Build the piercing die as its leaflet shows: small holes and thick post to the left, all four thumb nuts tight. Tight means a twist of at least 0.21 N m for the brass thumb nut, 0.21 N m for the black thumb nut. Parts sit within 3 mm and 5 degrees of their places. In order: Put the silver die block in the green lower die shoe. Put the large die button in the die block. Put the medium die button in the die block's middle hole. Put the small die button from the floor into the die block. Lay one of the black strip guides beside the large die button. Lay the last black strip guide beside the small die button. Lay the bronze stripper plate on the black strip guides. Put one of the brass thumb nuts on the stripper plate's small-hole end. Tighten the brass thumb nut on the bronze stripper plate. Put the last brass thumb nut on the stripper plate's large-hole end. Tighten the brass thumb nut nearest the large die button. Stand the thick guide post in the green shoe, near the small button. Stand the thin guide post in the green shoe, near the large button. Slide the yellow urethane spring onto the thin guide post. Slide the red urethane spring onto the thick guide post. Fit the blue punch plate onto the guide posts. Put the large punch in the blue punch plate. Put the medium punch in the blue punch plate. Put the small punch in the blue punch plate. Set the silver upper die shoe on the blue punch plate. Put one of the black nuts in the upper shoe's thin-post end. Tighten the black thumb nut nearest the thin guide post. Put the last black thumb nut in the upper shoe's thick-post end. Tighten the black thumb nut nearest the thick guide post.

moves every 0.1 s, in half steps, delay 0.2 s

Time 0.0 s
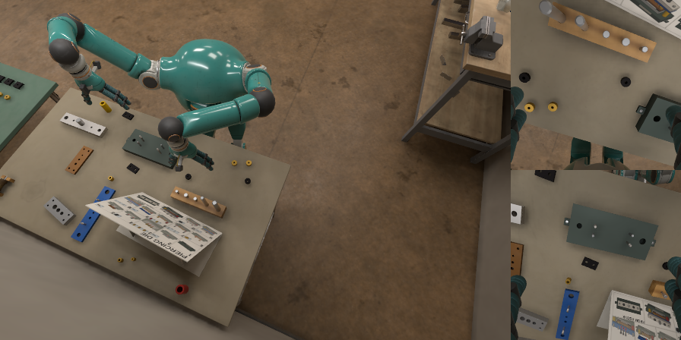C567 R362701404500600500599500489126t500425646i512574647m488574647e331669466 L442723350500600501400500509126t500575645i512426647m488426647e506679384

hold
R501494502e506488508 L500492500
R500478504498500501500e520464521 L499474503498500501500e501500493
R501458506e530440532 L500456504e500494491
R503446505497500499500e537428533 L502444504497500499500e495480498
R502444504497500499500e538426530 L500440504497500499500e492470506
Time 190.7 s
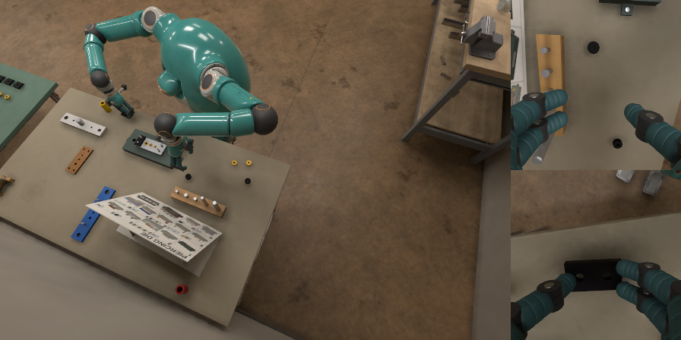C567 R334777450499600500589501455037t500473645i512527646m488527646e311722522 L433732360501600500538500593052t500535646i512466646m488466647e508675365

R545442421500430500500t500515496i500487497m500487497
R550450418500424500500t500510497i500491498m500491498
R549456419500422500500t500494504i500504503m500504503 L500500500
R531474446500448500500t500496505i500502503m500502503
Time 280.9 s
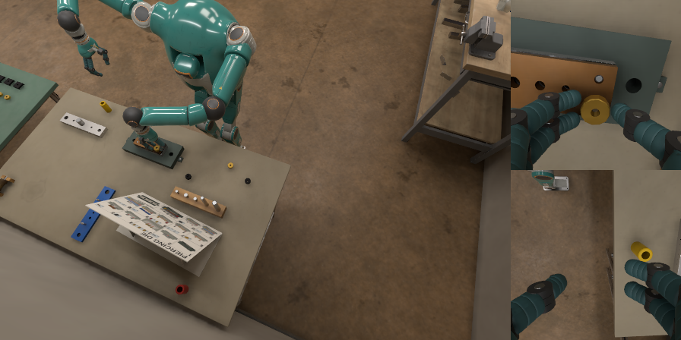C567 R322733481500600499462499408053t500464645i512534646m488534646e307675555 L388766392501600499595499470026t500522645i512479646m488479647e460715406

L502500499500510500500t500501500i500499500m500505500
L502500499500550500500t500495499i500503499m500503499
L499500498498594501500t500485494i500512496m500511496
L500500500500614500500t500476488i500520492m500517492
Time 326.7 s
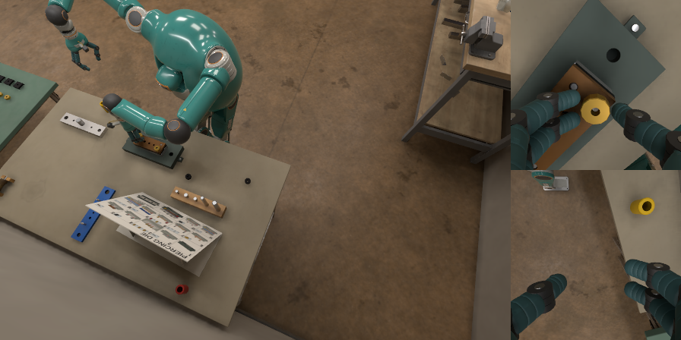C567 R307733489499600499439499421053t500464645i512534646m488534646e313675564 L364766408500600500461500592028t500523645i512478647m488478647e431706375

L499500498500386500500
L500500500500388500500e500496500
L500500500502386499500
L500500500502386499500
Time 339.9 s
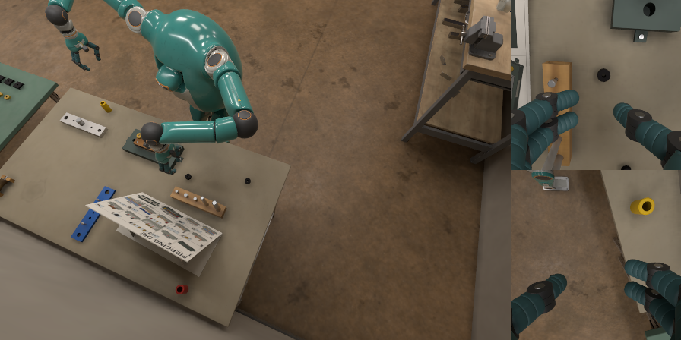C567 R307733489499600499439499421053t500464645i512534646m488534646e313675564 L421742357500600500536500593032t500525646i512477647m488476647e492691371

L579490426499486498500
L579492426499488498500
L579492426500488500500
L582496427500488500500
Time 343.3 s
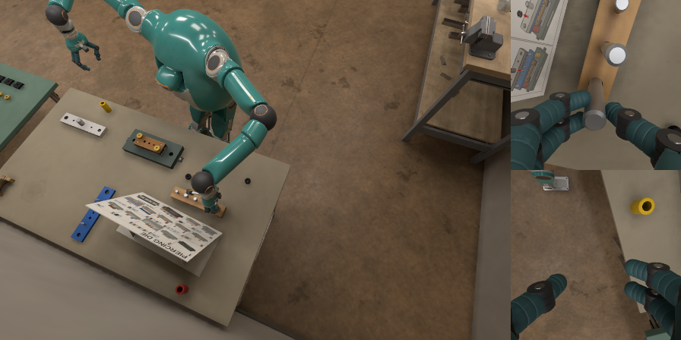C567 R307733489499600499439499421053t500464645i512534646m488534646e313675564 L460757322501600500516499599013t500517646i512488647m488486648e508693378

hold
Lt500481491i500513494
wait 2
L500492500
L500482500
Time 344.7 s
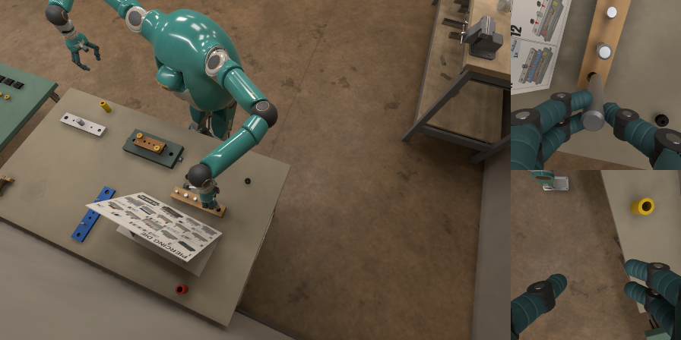C567 R307733489499600499439499421053t500464645i512534646m488534646e313675564 L459745325500600500517500598008t500513645i512489646m488487647e509690379

L475482595500502500500
L468488596
L461494593500500500500
L453494589
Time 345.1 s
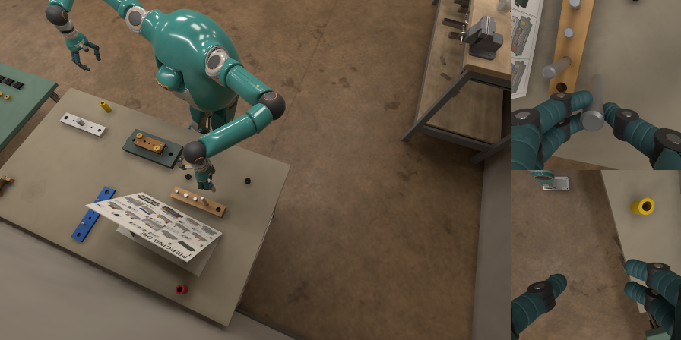C567 R307733489499600499439499421053t500464645i512534646m488534646e313675564 L455741343501600499518500598008t500513645i512489646m488487647e515685385

L447496586501502502500
L442498582
L436500577500502500500e464506470
L429500572e451508462
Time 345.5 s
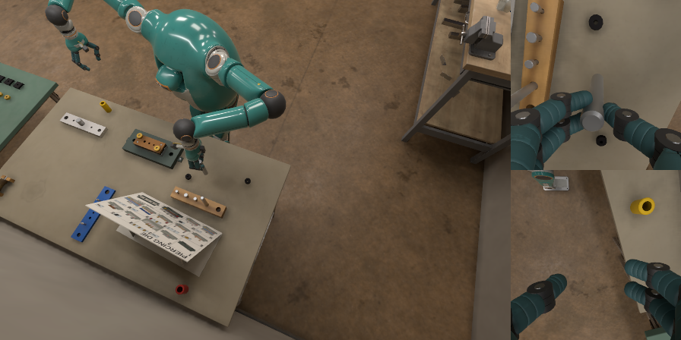C567 R307733489499600499439499421053t500464645i512534646m488534646e313675564 L444741363500600499519501598008t500513645i512489646m488487647e516684386

L423502564500502500500
L420506559
L417508553498502501500
L414508549
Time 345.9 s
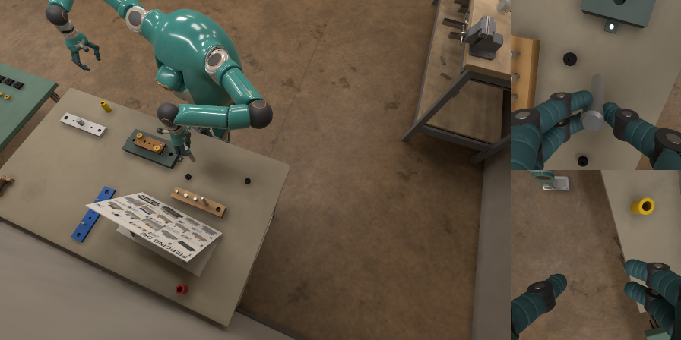C567 R307733489499600499439499421053t500464645i512534646m488534646e313675564 L428742378501600498520502598008t500513645i512489646m488487647e504686378

L409512542e394516468
L411516536e399514477
L428520525
L452522517498502501500
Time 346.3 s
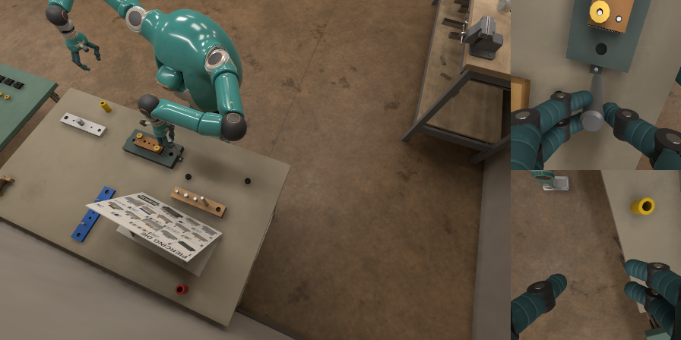C567 R307733489499600499439499421053t500464645i512534646m488534646e313675564 L409744388500600497521503598008t500513645i512489646m488487647e483691369

L476514508
L492504503
hold
hold
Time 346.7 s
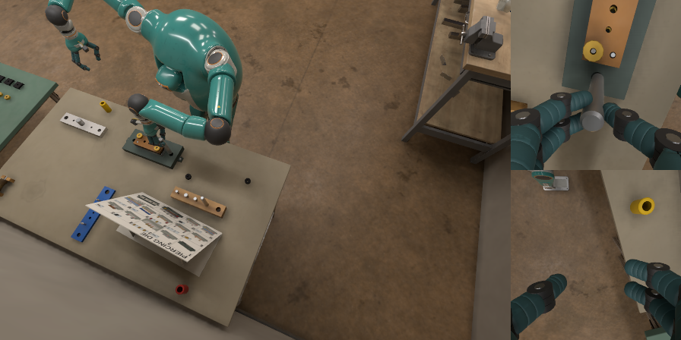C567 R307733489499600499439499421053t500464645i512534646m488534646e313675564 L400748391500600496522504598008t500513645i512489646m488487647e469694367

hold
L502500499
L503504498498500501500
L503508498
L502508499
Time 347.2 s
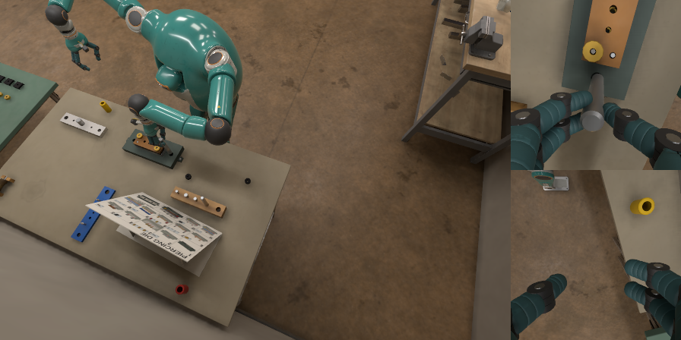C567 R307733489499600499439499421053t500464645i512534646m488534646e313675564 L400749391500600496522504598008t500513645i512489646m488487647e469695367

L500508500
L498510501499500498500
L498510501
L500508500500500500500
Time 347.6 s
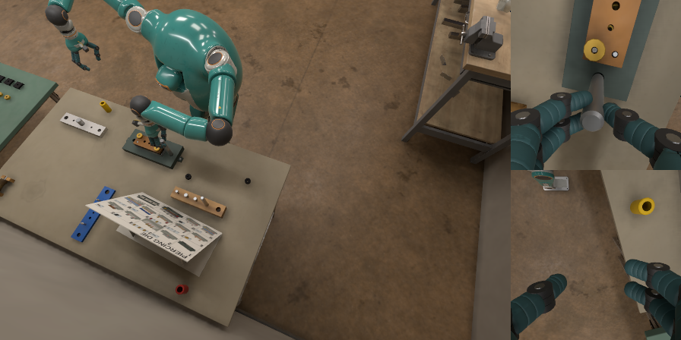C567 R307733489499600499439499421053t500464645i512534646m488534646e313675564 L400751390499600496522504598008t500513645i512489646m488487647e470696367

L500508500
L503510500
L501510502
L500508500t500476488i500519490
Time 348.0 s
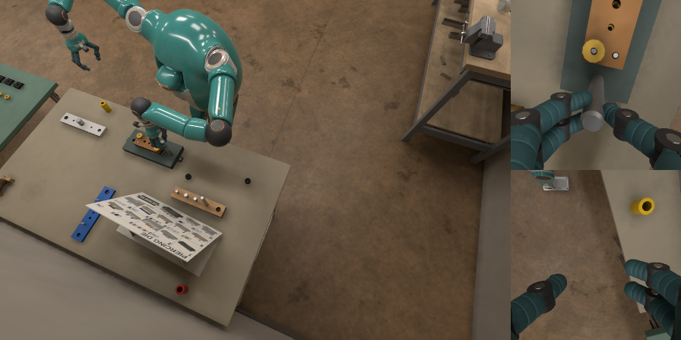C567 R307733489499600499439499421053t500464645i512534646m488534646e313675564 L400753390500600495522505597008t500513645i512489646m488487647e470697367

L500508500
L500510500
L500510500
L500508500
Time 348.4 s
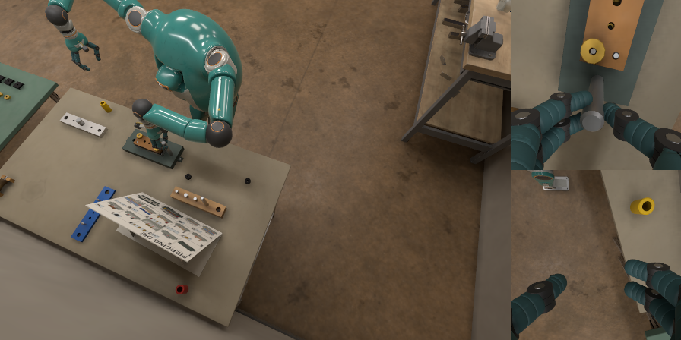C567 R307733489499600499439499421053t500464645i512534646m488534646e313675564 L400756390500600495522505597008t500513645i512489646m488487647e470698367

L500504500
L500498500
hold
hold
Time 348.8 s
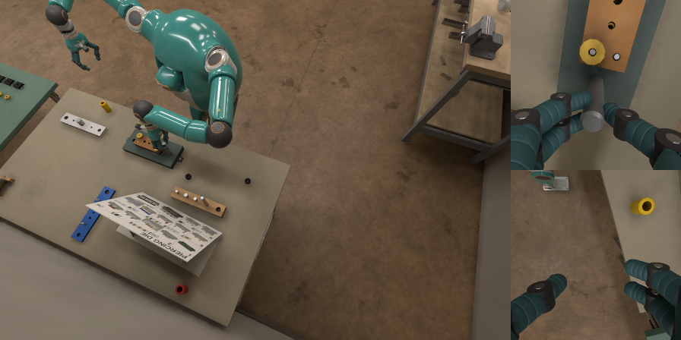C567 R307733489499600499439499421053t500464645i512534646m488534646e313675564 L400757390500600495522505597008t500513645i512489646m488487647e470699366

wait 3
L500500500t500482491i500515493m500517493
Lt500494498i500505498m500506498
Lt500501500i500499500m500499500
Lt500502500i500498500m500498500
Lt500503500i500497500m500497500
Lt500504500i500496500m500496500
Lt500508500i500491500m500492500
Lt500506500
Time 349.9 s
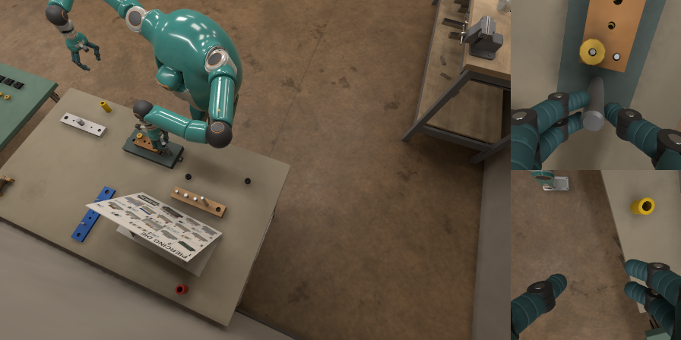C567 R307733489499600499439499421053t500464645i512534646m488534646e313675564 L400757390500600495522505597013t500516645i512486646m488485647e470699366

Li500495500m500496500
Lt500501500
L500498500
L500490500
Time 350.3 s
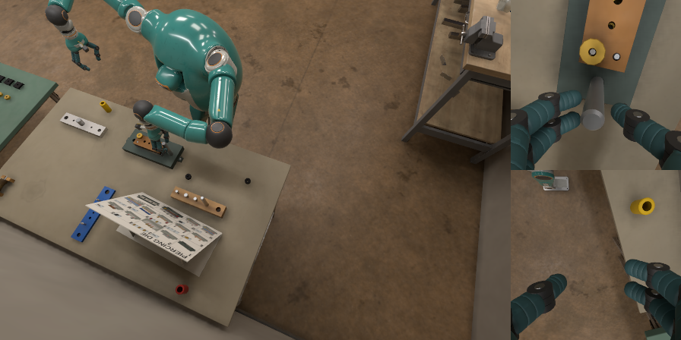C567 R307733489499600499439499421053t500464645i512534646m488534646e313675564 L400757390500600495522505597028t500523645i512478646m488478647e470699366

L500478500
L500460500
L500452500
L500468500
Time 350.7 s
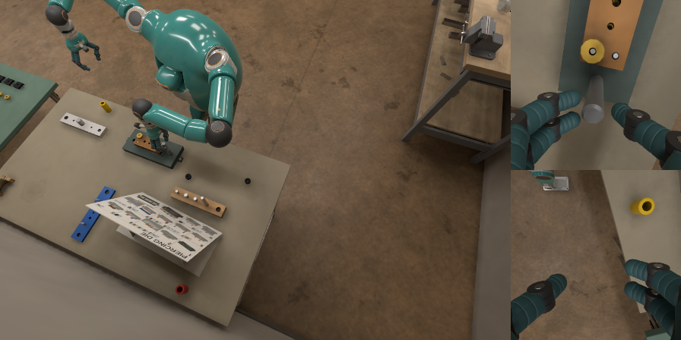C567 R307733489499600499439499421053t500464645i512534646m488534646e313675564 L400754390500600495522505597028t500523645i512478646m488478647e470698367

L500490500
hold
hold
L512494483t500501500i500499500m500499500
L529490462
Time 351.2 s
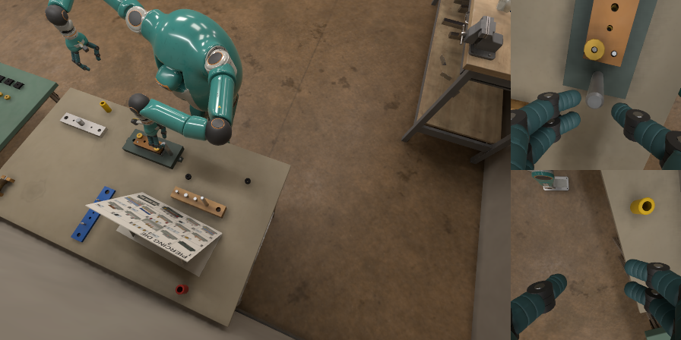C567 R307733489499600499439499421053t500464645i512534646m488534646e313675564 L400748390500600495522505597028t500523645i512478646m488478647e470695367

L545488440502500499500
L555484424
L561482418503500500500
L561482418
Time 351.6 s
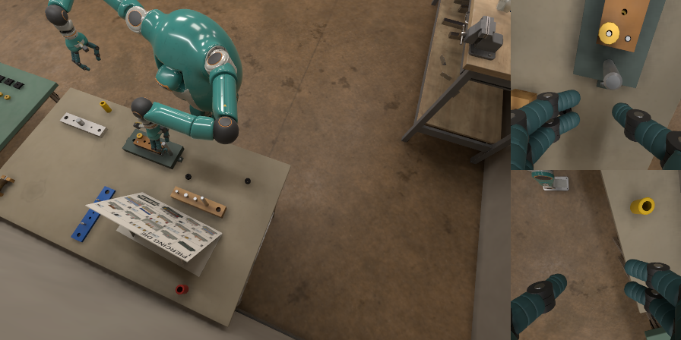C567 R307733489499600499439499421053t500464645i512534646m488534646e313675564 L404747385500600495522504597029t500524645i512478646m488477647e478694368

L561484418
L561484418502500499500e551484521
L561486418e543484520
L561486418
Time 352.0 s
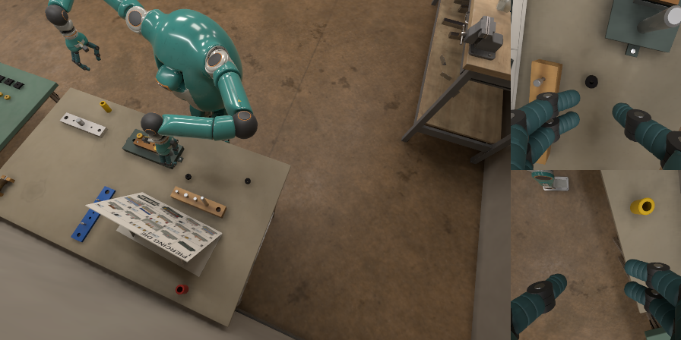C567 R307733489499600499439499421053t500464645i512534646m488534646e313675564 L417743367500600497522503598030t500524645i512477646m488477647e493691372

L561490418
L562490417502500499500
L562494417
L560498421
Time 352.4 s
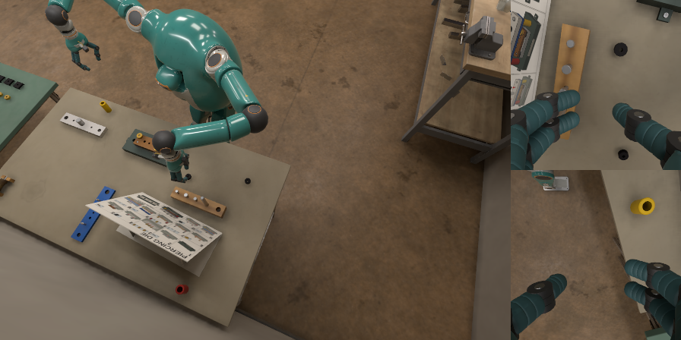C567 R307733489499600499439499421053t500464645i512534646m488534646e313675564 L433740347500600499522501598030t500524645i512477646m488477647e501689375

L547508436
L533516454
L516514478
L505504494
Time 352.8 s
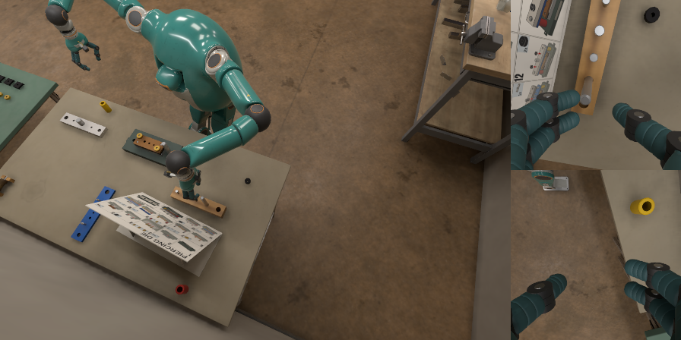C567 R307733489499600499439499421053t500464645i512534646m488534646e313675564 L445739330500600500522500598030t500524645i512477646m488477647e503690376

L500500500500500500500
hold
L498504501
L498522501
L500544500
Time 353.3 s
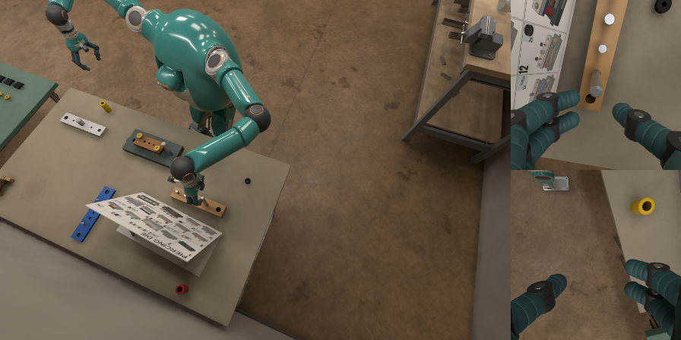C567 R307733489499600499439499421053t500464645i512534646m488534646e313675564 L447741327500600500522500598030t500524645i512477646m488477647e503691376

L499558498
L499560498
L500550500
L501534502
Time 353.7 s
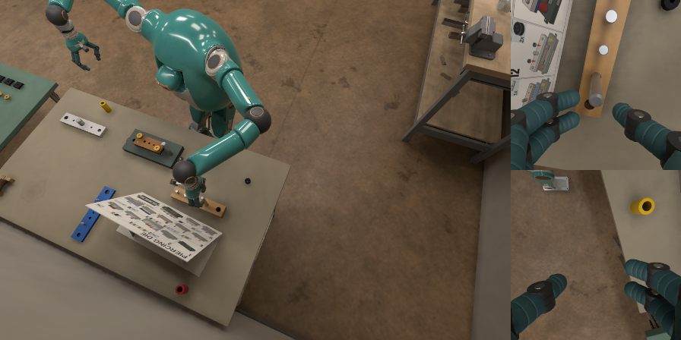C567 R307733489499600499439499421053t500464645i512534646m488534646e313675564 L447749327501600500522500598030t500524645i512477646m488477647e503693376

L500516503
hold
hold
hold
